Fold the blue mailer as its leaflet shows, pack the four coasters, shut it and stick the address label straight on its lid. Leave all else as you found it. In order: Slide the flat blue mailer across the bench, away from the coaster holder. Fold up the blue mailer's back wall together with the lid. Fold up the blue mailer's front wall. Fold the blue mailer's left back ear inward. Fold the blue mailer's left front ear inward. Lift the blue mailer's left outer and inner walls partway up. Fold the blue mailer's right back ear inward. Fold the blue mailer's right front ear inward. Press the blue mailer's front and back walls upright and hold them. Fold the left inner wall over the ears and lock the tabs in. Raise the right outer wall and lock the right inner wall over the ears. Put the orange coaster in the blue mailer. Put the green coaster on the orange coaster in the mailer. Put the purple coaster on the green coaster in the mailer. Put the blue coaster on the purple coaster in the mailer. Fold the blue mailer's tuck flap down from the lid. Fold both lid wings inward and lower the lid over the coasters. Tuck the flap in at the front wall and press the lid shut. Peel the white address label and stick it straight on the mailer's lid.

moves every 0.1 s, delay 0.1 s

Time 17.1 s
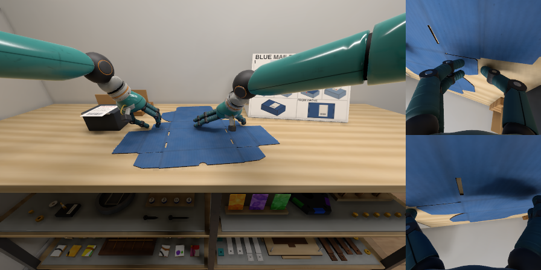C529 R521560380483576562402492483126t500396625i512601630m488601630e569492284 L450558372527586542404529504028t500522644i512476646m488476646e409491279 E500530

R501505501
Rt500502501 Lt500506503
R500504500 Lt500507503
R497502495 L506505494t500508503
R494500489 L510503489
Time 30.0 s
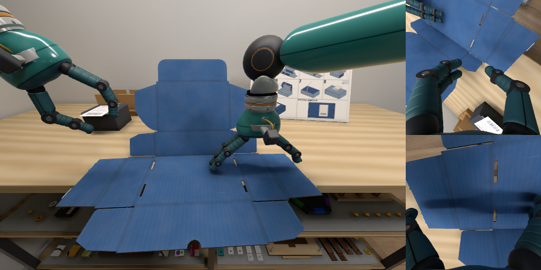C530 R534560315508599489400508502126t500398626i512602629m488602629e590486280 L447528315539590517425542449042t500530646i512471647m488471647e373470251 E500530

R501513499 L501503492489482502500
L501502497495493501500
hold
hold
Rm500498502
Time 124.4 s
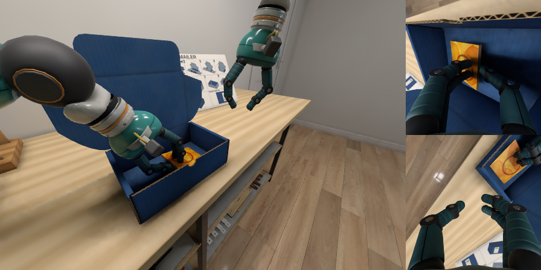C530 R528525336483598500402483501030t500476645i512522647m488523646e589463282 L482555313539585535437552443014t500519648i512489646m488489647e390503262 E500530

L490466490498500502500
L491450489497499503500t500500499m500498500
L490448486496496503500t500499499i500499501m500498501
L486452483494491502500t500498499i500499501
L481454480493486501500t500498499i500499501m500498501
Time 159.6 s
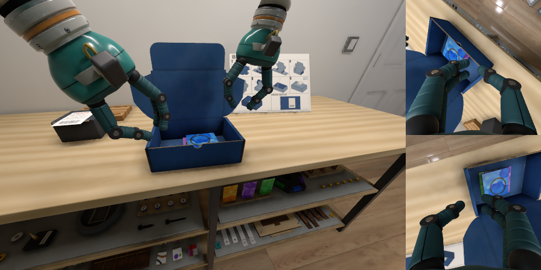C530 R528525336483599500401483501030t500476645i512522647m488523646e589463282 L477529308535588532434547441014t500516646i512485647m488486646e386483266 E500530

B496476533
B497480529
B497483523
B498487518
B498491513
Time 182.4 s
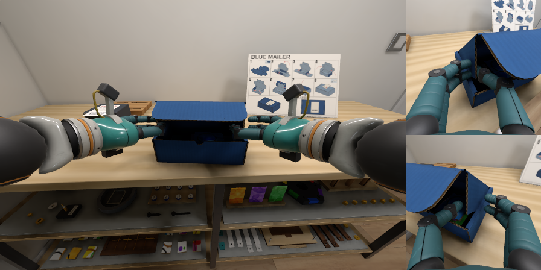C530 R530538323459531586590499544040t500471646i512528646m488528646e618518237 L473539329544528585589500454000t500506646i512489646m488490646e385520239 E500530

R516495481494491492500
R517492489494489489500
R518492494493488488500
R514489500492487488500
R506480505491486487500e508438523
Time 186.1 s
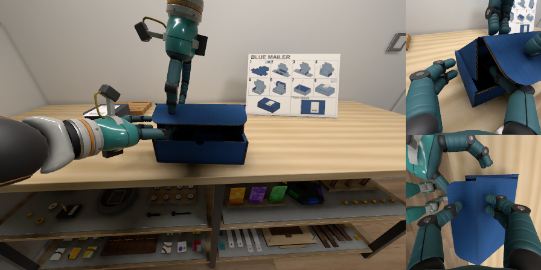C530 R487522327479598502504499600040t500471646i512528646m488528647e562462287 L473539329543529585589500455067t500542646i512457647m488459647e385520239 E500530

Rm500499500
hold
L499500496
L497499486e497506486
L493497479e494509476
L487495479e491506473
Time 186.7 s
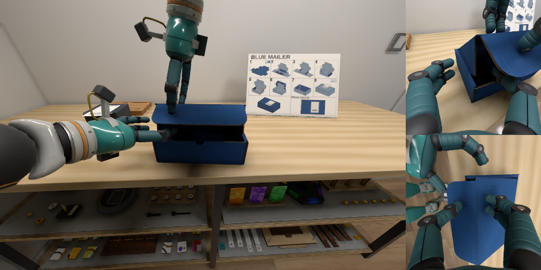C530 R487522327479598502504499600040t500471646i512528646m488528647e562462288 L470538323543529585589500455070t500544645i512457647m488457647e383522234 E500530

L482493484e488498475
L478491490e484490481
L480491496500503503500e480476494
L486497503499510512500e476456515
L492497509498515519500e478440531
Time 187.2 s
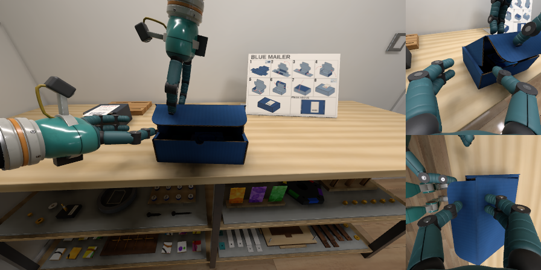C530 R487522327479598502504499600040t500471646i512528646m488528647e562462288 L462535320547533582586507449070t500544645i512457647m488457647e374512229 E500530

L493500510497517522500e484434536
L493499510497517523500
L493500510497517522500
L493498510497517522500
L493498510497517522500
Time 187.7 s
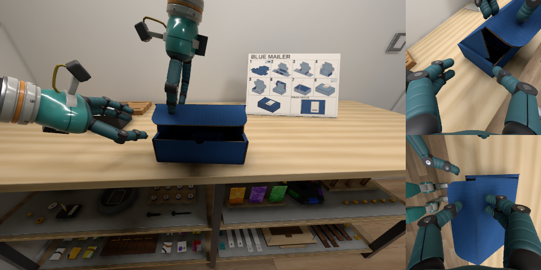C530 R487522327479598502504499600040t500471646i512528646m488528647e563462288 L458535325551557564557534425070t500544645i512457647m488457647e370479246 E500530

L494498510497517523500
L494498510497517523500
L495499510496517523500
L495499510496518523500
L496499510497518522500
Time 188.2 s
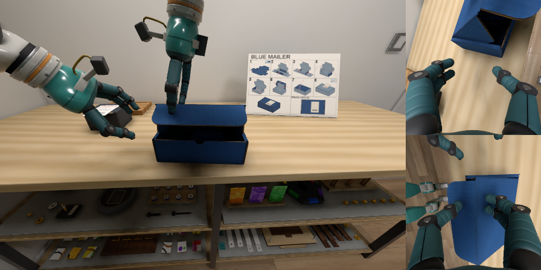C530 R487522327479598502504499600040t500471646i512528646m488528647e562462288 L454535331538581544509544411070t500544645i512457647m488457647e379459259 E500530

L496500511497518521500
L497502514496519520500
L501504522496521516500
L505508528495522509500
L509511532494519499500e524530523
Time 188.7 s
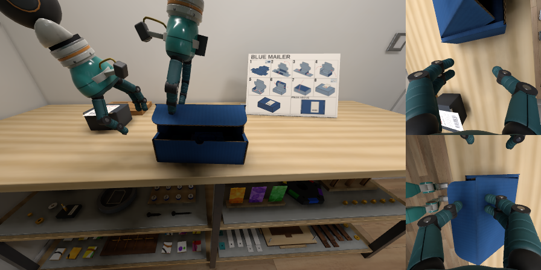C530 R487522327479598502504499600040t500471646i512528646m488528647e562462288 L453537340527592528469536412070t500544645i512457647m488457647e391458271 E500530

L512513535493516491500
L513514531494514489500
Rm500500499 L513513525496511491500
L513512522497509493500
L512512520497508494500
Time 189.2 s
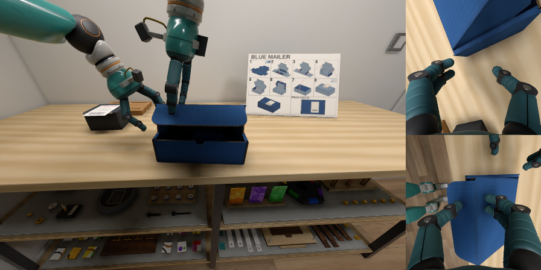C530 R487522327479598502504499600040t500471646i512528646m488528646e562462288 L462544355547588507452532418070t500544645i512457647m488457647e408476281 E500530

L519517507498506496500
L527523492499502498500
L522519488
Rm500500501
hold
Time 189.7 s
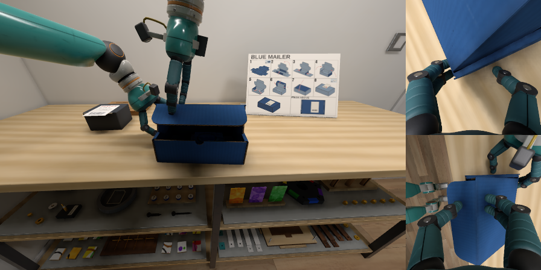C530 R487522327479598502504499600040t500471646i512528646m488528646e562462288 L471552353550587504450532420070t500544645i512457647m488457647e416483283 E500530

L499501500
hold
R500501500
R500501500502500500500m500499500
R500502500508501500500 L500500498
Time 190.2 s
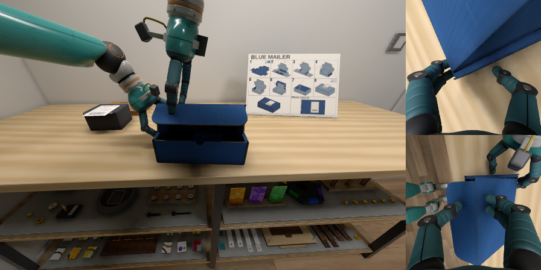C530 R487522327479598503504498600040t500471646i512528646m488528647e563462287 L471552353550587504450532419070t500544645i512457647m488457647e416483283 E500530

R501504500514501499500 L500500497
R501507501517501499500 L499500497
R500510502517500500500e509493499
R500513504514500500500t500500499
R500515507510500500500t500501499 Li500504499
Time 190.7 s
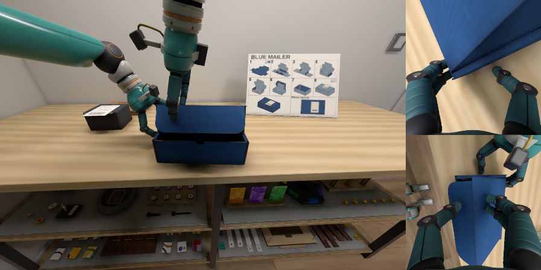C530 R487526329481593531504469595042t500469645i512528646m488528647e567459287 L471552352550587504450532419071t500544645i512454647m488457647e414483283 E500530

R500515512502500500500
R501512515496500500500 Li500505499
R501507511t500504500 Li500506500
R501504505499500500500 Li500507500
Rt500506500 Li500508500
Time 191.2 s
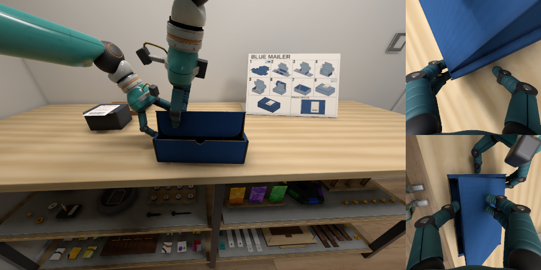C530 R487530332480594528504472596044t500467645i512528646m488528647e566462287 L470552352550587504451532419072t500544645i512453646m488457647e415483283 E500530

Rt500507500 Li500509500
R500502502502501500500 Li500510500
R500506499509501499500t500507500 Li500511500
R500510494515500499500 Li500511500
R501512491518500499500t500506499 Li500511500
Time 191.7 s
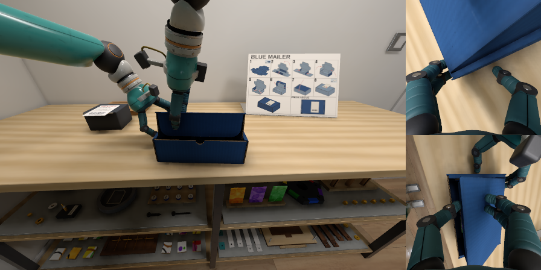C530 R487533330481589541504459591040t500471646i512528646m488528647e567462287 L470552352550587504451532419071t500544645i512455647m488457647e415483283 E500530

R500511490515500499500t500505499e500500500 Li500511500
R499508492504501498500e494499500 Li500511499
R499506495493502497500
R500505499486502496500
R500505501483502497500m500494499 L501501499
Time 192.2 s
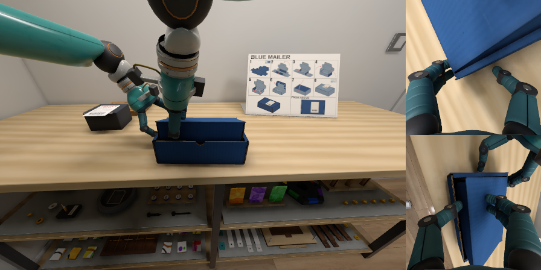C530 R487536327485590541503459591043t500471646i512528646m488533647e565462287 L471552352550587504451532419069t500544645i512459646m488457647e415483283 E500530

R500505501482502498500t500504499m500493499 Li500507500
R500505501482501499500m500492499 Li500506500
R501505500481500500500m500492499
R501506500481500501500m500491499 Li500505500
R500506500481500501500m500490499
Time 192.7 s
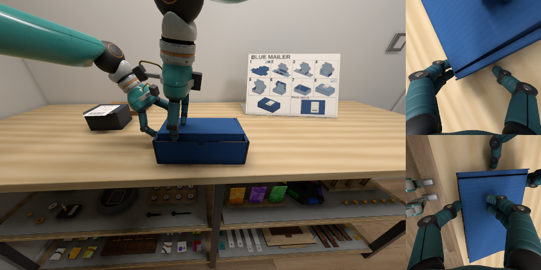C530 R487538327487598511504489599043t500471646i512528646m488532647e560466288 L471552352550587504451532419069t500544645i512460647m488457647e415483283 E500530

R500507500482500501500m500490499 Li500504500
R499509499485500501500t500501499m500492499 Li500502500
R499510498488500501500t500497500 Li500500499
R499507498m500498500 Li500499500
Rt500497501m500500501 Li500498500
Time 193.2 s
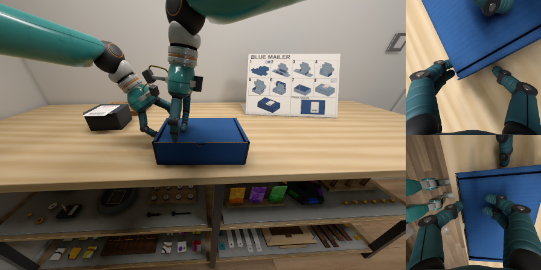C530 R487540327486599491505510599036t500472645i512528646m488522644e553472287 L471552352550587504450532419068t500544645i512461646m488457647e415483283 E500530

Rm500502502 Li500498500
Rm500503503 Li500498500
R501502497498499500500t500505500i500495500m500498502 L495495503t500494500i500507500m500506500
R504488500498495500500i500490500m500499502 L482481512502498500500t500488500i500512500m500512500
R507476504499490500500t500505500e501485501 L470471516505495501500t500488500i500512500m500512500e484481497
R509475507501487500500t500505500i500496500m500497501 L464475509509491502500t500488500i500512500m500512500e464477486
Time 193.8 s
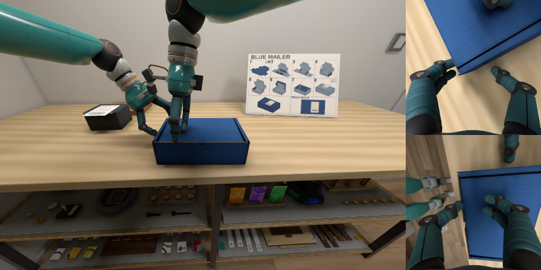C530 R488535328487599489497510599029t500476645i512521646m488522646e554469288 L464545356549587508453534419051t500535646i512469647m488466647e411479282 E500530

R510486507501485500500t500505500i500497500m500496500 L464487499513487502500t500489500i500505500m500511500e451480476
R511494508501484500500t500501500i500499500m500499500 L462494494515484502500t500495500i500505500m500505500
R512494510502483499500t500505498i500495499m500497499 L461492494517482503500t500495500i500503500m500505500
R513494511503483499500t500501500i500501500m500499500 L461491493517482503500t500496499i500504499m500503499
R512495510503484500500t500505498i500498499m500496499 L465492493516484502500t500499500i500501500m500501500
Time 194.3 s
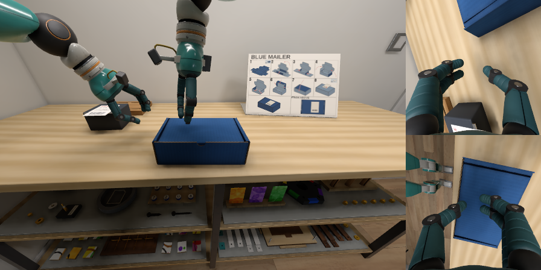C530 R494530332491599489471507595021t500480645i512518646m488519646e554466288 L445540355538582542472553420033t500526646i512476646m488475647e387467268 E500530

R512496509503485500500t500508498i500495499m500494499 L467494494515485502500t500496499i500503499m500503499e479482477
R511497508502486499500t500510497i500492498m500492498 L470495495514486501500t500500501i500500501m500501500e481495478
R510497508502487499500t500497502i500501501m500502501 L473495495513487501500e480513476
R509497508502486499500 L469495496513485502500e478528473
R511496509502484499500 L463492497516483503500t500501500e480533471
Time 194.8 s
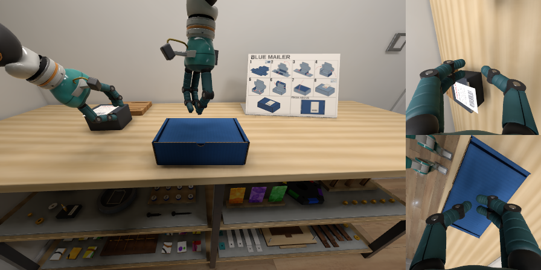C530 R501527337495600492444503583015t500484645i512515646m488516646e555465288 L426535353519567572491574434030t500524646i512477647m488477646e375469254 E500530

R513496510503482499500 L458492496518481503500
R514494511503482500500 L457489496520480503500
R514496510502482500500 L466494496516484502500
R514496511503482499500 L483497499509492501500
R514495512503481499500
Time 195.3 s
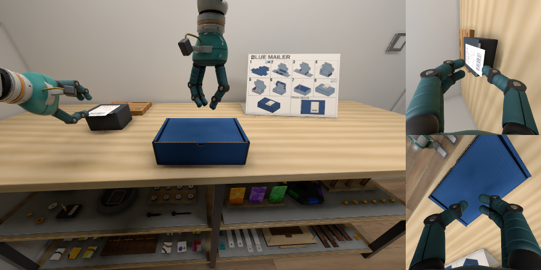C530 R507525342497600495422501562020t500481646i512518646m488518647e557464288 L408531351494545589503589455030t500524646i512477647m488477646e369480243 E500530

R514495511503481499500
R514496510503482500500
R514495510503482500500
R514495511503481499500e505494500
R513495511503481499500
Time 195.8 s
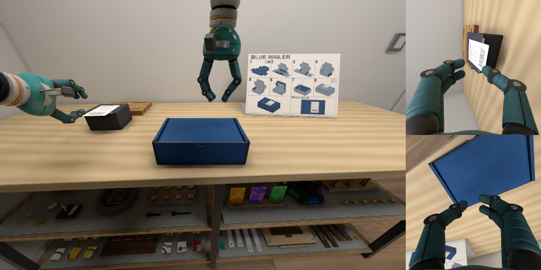C530 R516522348500600501404499528020t500481646i512518646m488518647e560462288 L408531352493544590503590457030t500524646i512477647m488477646e369481243 E500530

R513495510503482499500
R514495511503482499500
R512496509502485500500
R506499504501492500500
hold
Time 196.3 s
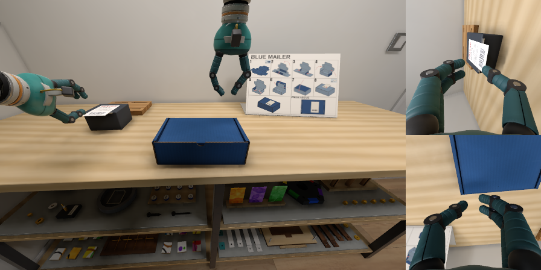C530 R522519353500600505400500502020t500481646i512518646m488518647e563461287 L408531352494544590503590457030t500524646i512477647m488477646e369481243 E500530

hold
hold
L499517502
L499532506500501500500
L498529513
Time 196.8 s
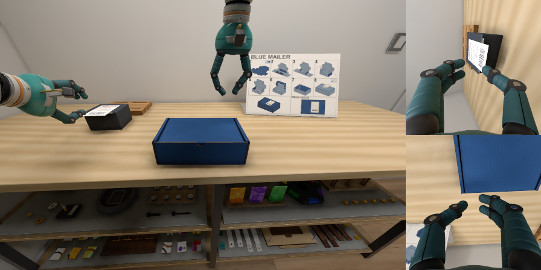C530 R522520353500600505400500501020t500481646i512518646m488518647e563461288 L408538353494544590503590456030t500524646i512477647m488477646e370485244 E500530

L498514518500501500500
L499505518e508502512
L500502514
R500500500 L499500508
hold
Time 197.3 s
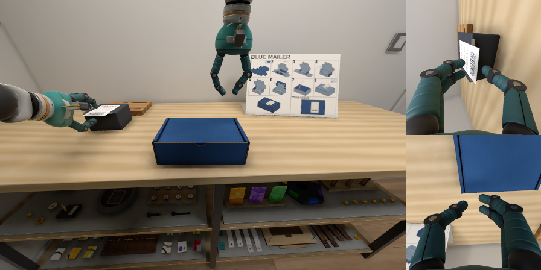C530 R522519353500600505400500501020t500481646i512518646m488518647e563461287 L407542360495544590503590456030t500524646i512477647m488477646e374489249 E500530

L500500500
hold
hold
L500501502
L500502504
hold
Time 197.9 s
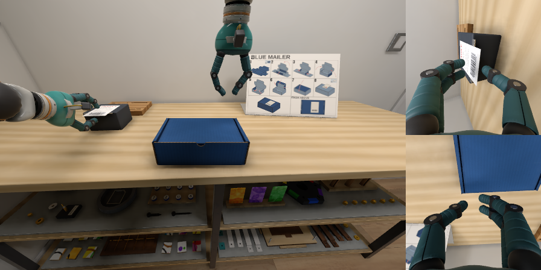C530 R522520353500600505400500501020t500481646i512518646m488518647e563461287 L407542361495544590503590456030t500524646i512477647m488477646e374489250 E500530

hold
hold
Lt500494500i500506500m500504501
hold
Lt500494500i500506500m500505501
Lt500494500i500506500m500506500
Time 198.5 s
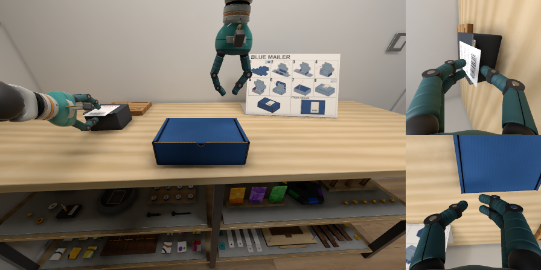C530 R522520353500600505400500501020t500481646i512518646m488518647e563461287 L407542361495544590503590456022t500520646i512481647m488480647e374489250 E500530

Lt500494500i500506500m500506500
Lt500494500i500506500m500507500
Lt500494500i500506500m500506500
Lt500494500i500506500m500507500
Lt500494499i500506499m500507499
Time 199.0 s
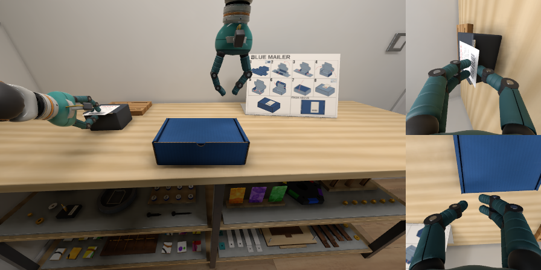C530 R522520353500600505400500501020t500481646i512518646m488518647e563461287 L407542361495544590503590456005t500511646i512489647m488488647e374489250 E500530

Lt500495499i500506499m500507499
Li500503499m500503499
Lt500494497i500505497m500505497
Lt500491495i500507496m500507496
Lt500491496i500507497
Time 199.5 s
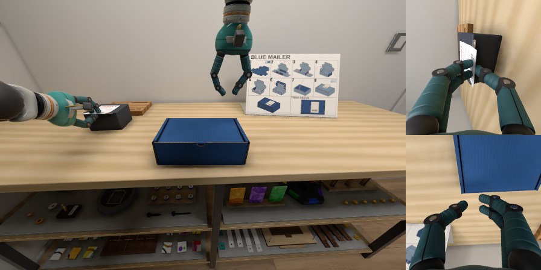C530 R522520353500600505400500501020t500481646i512518646m488518647e563461287 L407542361495544590503590456000t500508645i512492647m488492647e374489250 E500530

hold
R500500500 L501489496
L501469492i500507497
L501454486i500507497
L501450483
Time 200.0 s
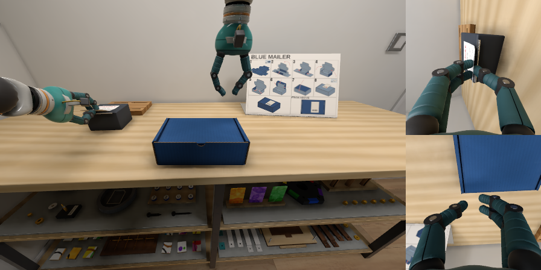C530 R522520353500600505400500501020t500481646i512518646m488518647e563461287 L407531358495544590503590457000t500506645i512493646m488493646e371482247 E500530

L507455481e490466488
L516460481
L529472483499501500500
L541488488
L549498491500501500500
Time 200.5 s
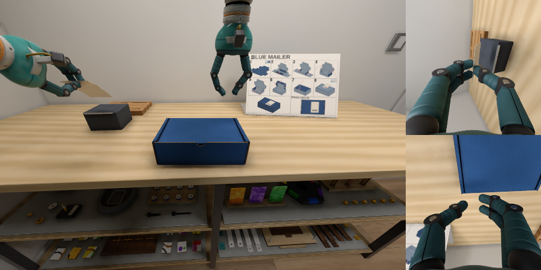C530 R522520353500600505400500501020t500481646i512518646m488518647e563461287 L416514350495544590502590456000t500506645i512493646m488493646e370472246 E500530

L551500492500501500500e516514526
L551500492500501500500e519513528
L551500491500501500500e523515529
L551501491e526516530
L550500491500501500500
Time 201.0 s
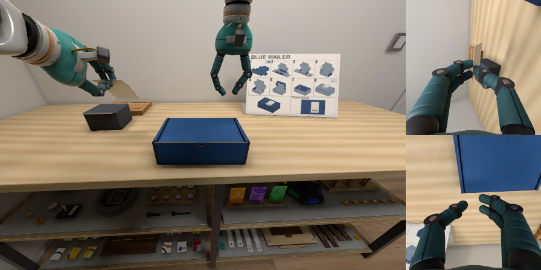C530 R522519353500600505400500501020t500481646i512518646m488518647e563461287 L446514344497544590502590456000t500506645i512493646m488493646e381480261 E500530

L550501491
L551500491499501501500
L551500491499501501500e539510528
L550500492500501500500e541508526
L550500492500501500500e542509523
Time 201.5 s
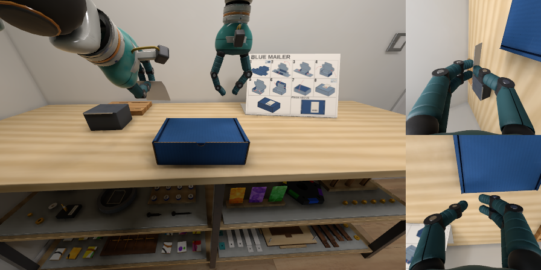C530 R522519353500600505400500501020t500481646i512518646m488518647e563461287 L471514340498545589500589455000t500506645i512493646m488493646e401487276 E500530

L550501491500501500500e545509520
L551500491500501500500e546507517
L551501491500501500500e547506514
L542507490500501500500e540508509
L527515488501501500500e526512503
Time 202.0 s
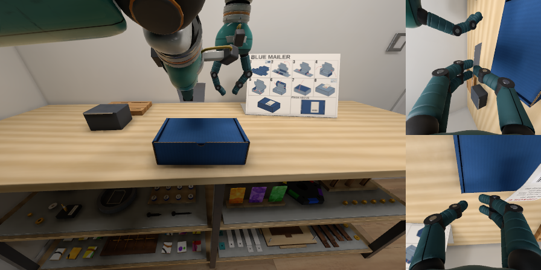C530 R522519353500600505400500501020t500481646i512518646m488518647e563461287 L498514335500545589500589455000t500506645i512493646m488493646e426491284 E500530

L514521488502501500500e514514498
L505521490502500499500e505514496
L501516494502500499500
L500509497
hold
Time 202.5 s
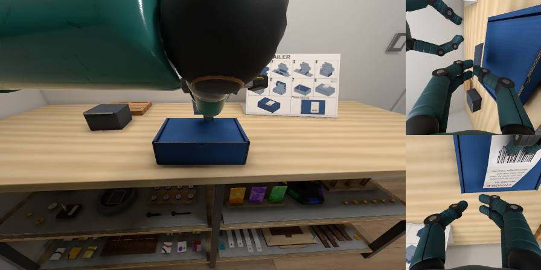C530 R522519353500600505400500501020t500481646i512518646m488518647e563461288 L504523330501542591500591458000t500506645i512493646m488493646e429497283 E500530

hold
hold
R486514494498500500500 L501509500
R472528488496500500500 L503518499501500500500
R469537484496500500500 L502522496502500500500
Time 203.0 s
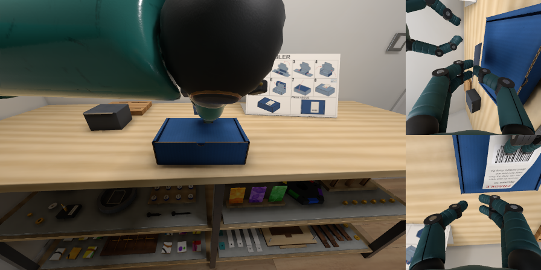C530 R516526350500600502400500501020t500481646i512518646m488518647e558465288 L504528330501542591500591458000t500506645i512493646m488493646e430499282 E500530

R476534487498500500500 L501519493503500500500
R487522491499500500500 L501519491503500500500e503510496
R495508497 L501518490503500500500e503509496
R500500500 L500511494
hold
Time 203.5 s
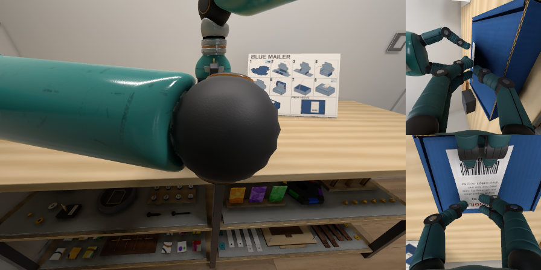C530 R509535347500600500400500501020t500481646i512518646m488518647e554470288 L505536326501537593500593463000t500506645i512493646m488493646e431505280 E500530

hold
hold
Lt500497498i500504498m500503499
Lt500499500i500501500m500501500
Lt500502500i500498500m500498500
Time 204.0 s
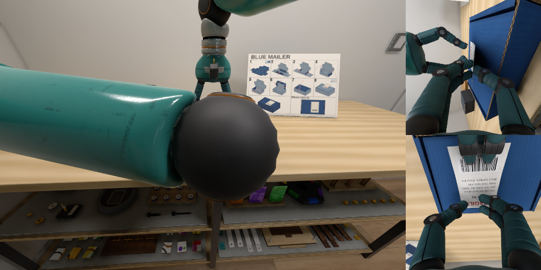C530 R509535347500600500400500501020t500481646i512518646m488518647e555470288 L505537326501537593500593463000t500507645i512493646m488493646e431505280 E500530

Lt500503500i500497500m500497500
Lt500504500i500496500m500496500
Lt500507500i500494500m500495500
Lt500507500
Lt500506500m500497500
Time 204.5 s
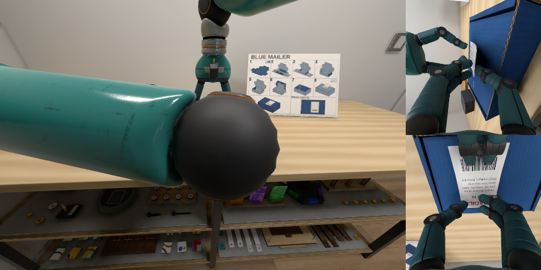C530 R509535347500600500400500501020t500481646i512518646m488518647e555470288 L505536326501537593500593463009t500514645i512488646m488488646e431505280 E500530

Lt500504500
hold
R500504498
R500511495 Lt500501501
R500515494e504504500 Lt500500501
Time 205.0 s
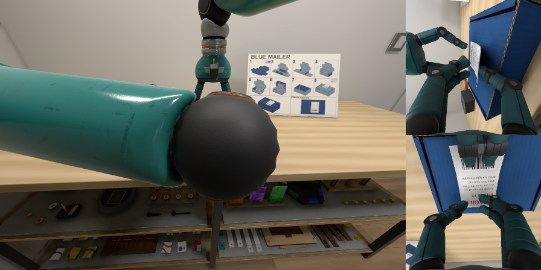C530 R509536346500600500400500501020t500481646i512518646m488518647e556471288 L505536326501537593500593463014t500517645i512486646m488486646e431505280 E500530

R499514497e501504500 Lt500499501
R500510499
L500501498t500498499
Ri500501501 L500500498t500497499
L500499498
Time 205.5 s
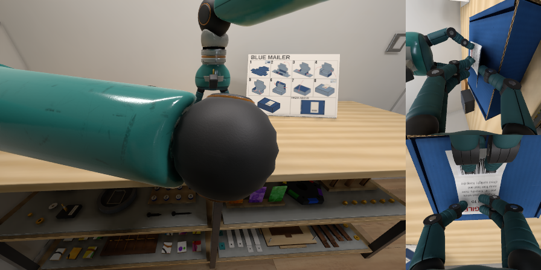C530 R509540345500600501400500501020t500481645i512517646m488518646e556472288 L505537325501537593500593463014t500518646i512486646m488486646e431505280 E500530

Ri500502501 L500498498t500497499
Lt500496499
hold
Ri500502502 Lt500496498
Rm500500501 Lt500496498
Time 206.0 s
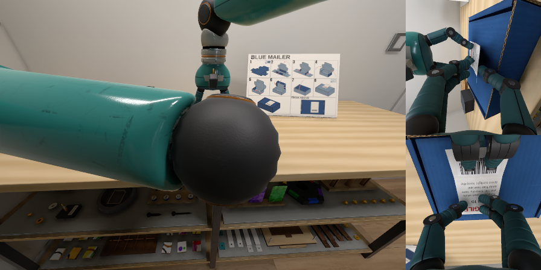C530 R509539345500600501400500501020t500481645i512517646m488518646e556471288 L505537325501537593500593463013t500516646i512486646m488486646e431505280 E500530

Ri500503502 L500498499
L500498498
L500498497
Ri500504502 Lt500496498
hold
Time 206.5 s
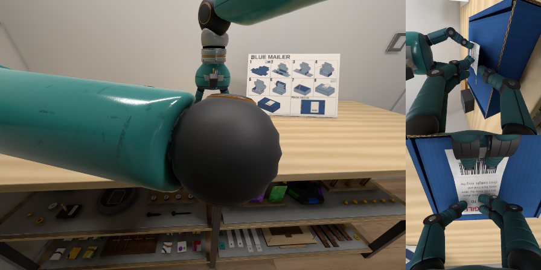C530 R509539345500600500400499501020t500480645i512517646m488518647e556471288 L504537325501537593500593463012t500516646i512486646m488486646e431505280 E500530

Rt500501500
Ri500505502 Lt500496498
Lt500497498
Ri500504502m500501501 Lt500501500
Lt500503501
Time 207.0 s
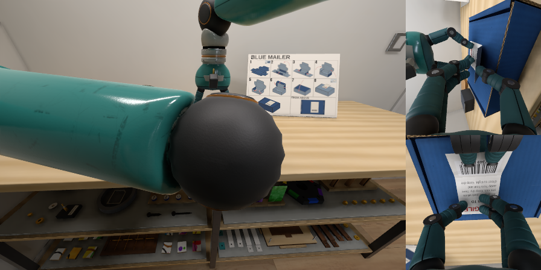C529 R509539345500600501400500501020t500481645i512518647m488518647e556471288 L504536324501537593500593463009t500512644i512486646m488486646e431505280 E500530

hold
L501500502
hold
Ri500504501 L500500502
hold
